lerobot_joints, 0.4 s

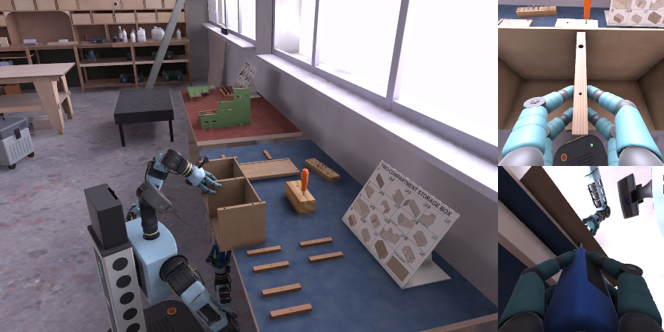R joints 25 28 -70 101 33 96 -47, 328 -80 698, 0 0 100, -95 -31 0, 15, tips 19 -15 128, 19 16 130, -19 18 130, -19 -17 130. L joints 148 6 -67 80 -79 101 -24, 321 -80 1007, 70 -25 -66, -33 -94 0, 7, tips 19 11 129, 19 -12 130, -19 -13 130, -19 11 130. Torso joints 274. Base. Camera -329 -1239 1735, 52 74 -43, 81 -58 -1
{"right_j1.pos": 24.7, "right_j2.pos": 28.5, "right_j3.pos": -69.9, "right_j4.pos": 100.6, "right_j5.pos": 33.1, "right_j6.pos": 96.4, "right_j7.pos": -46.9, "right_grip.pos": 13, "right_thumb_x.pos": 19.4, "right_thumb_y.pos": -14.8, "right_thumb_z.pos": 128.4, "right_index_x.pos": 18.6, "right_index_y.pos": 16.3, "right_index_z.pos": 129.5, "right_middle_x.pos": -18.6, "right_middle_y.pos": 18.0, "right_middle_z.pos": 129.8, "right_ring_x.pos": -18.6, "right_ring_y.pos": -17.2, "right_ring_z.pos": 129.8, "left_j1.pos": 148.4, "left_j2.pos": 6.0, "left_j3.pos": -67.3, "left_j4.pos": 80.2, "left_j5.pos": -78.7, "left_j6.pos": 100.9, "left_j7.pos": -23.7, "left_grip.pos": 6, "left_thumb_x.pos": 19.5, "left_thumb_y.pos": 10.7, "left_thumb_z.pos": 128.9, "left_index_x.pos": 18.6, "left_index_y.pos": -12.5, "left_index_z.pos": 130.0, "left_middle_x.pos": -18.6, "left_middle_y.pos": -12.6, "left_middle_z.pos": 130.0, "left_ring_x.pos": -18.6, "left_ring_y.pos": 10.6, "left_ring_z.pos": 130.4, "t1.pos": 274.1, "forward.pos": 0.0, "left.pos": 0.0, "turn_left.pos": 0.0}

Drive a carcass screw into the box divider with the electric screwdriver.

{"right_j1.pos": 25.1, "right_j2.pos": 29.3, "right_j3.pos": -69.5, "right_j4.pos": 103.0, "right_j5.pos": 33.8, "right_j6.pos": 94.4, "right_j7.pos": -47.1, "right_grip.pos": 0, "right_thumb_x.pos": 18.0, "right_thumb_y.pos": 22.7, "right_thumb_z.pos": 99.1, "right_index_x.pos": 18.6, "right_index_y.pos": -34.7, "right_index_z.pos": 75.6, "right_middle_x.pos": -18.6, "right_middle_y.pos": -34.1, "right_middle_z.pos": 75.8, "right_ring_x.pos": -18.6, "right_ring_y.pos": 35.6, "right_ring_z.pos": 73.9, "left_j1.pos": 147.6, "left_j2.pos": 6.4, "left_j3.pos": -67.6, "left_j4.pos": 82.0, "left_j5.pos": -78.5, "left_j6.pos": 100.4, "left_j7.pos": -22.7, "left_grip.pos": 0, "left_thumb_x.pos": 19.1, "left_thumb_y.pos": -27.1, "left_thumb_z.pos": 96.6, "left_index_x.pos": 18.6, "left_index_y.pos": 37.7, "left_index_z.pos": 72.9, "left_middle_x.pos": -18.6, "left_middle_y.pos": 37.4, "left_middle_z.pos": 72.0, "left_ring_x.pos": -18.6, "left_ring_y.pos": -39.4, "left_ring_z.pos": 70.5, "t1.pos": 274.1, "forward.pos": 0.1, "left.pos": -0.1, "turn_left.pos": 0.0}
